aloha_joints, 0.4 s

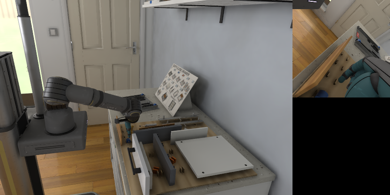R joints 83 62 73 112 -26 59 -91, 388 -54 65, 0 0 -100, -1 100 0, 26, tips 13 13 104, 13 66 105, 5 37 63. Torso joints 496. Base. Camera 269 -963 627, 21 90 -37, 98 -22 2
[1.449, 1.076, 1.268, 1.960, -0.460, 1.021, -1.586, 0.32, 0.013, 0.013, 0.104, 0.013, 0.066, 0.105, 0.005, 0.037, 0.063, 0.496, 0.000, 0.000, 0.000]

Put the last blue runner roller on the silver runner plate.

[1.410, 1.125, 1.211, 1.933, -0.503, 1.025, -1.643, 0.32, 0.013, 0.013, 0.105, 0.013, 0.065, 0.105, 0.005, 0.036, 0.062, 0.496, 0.000, 0.000, 0.000]
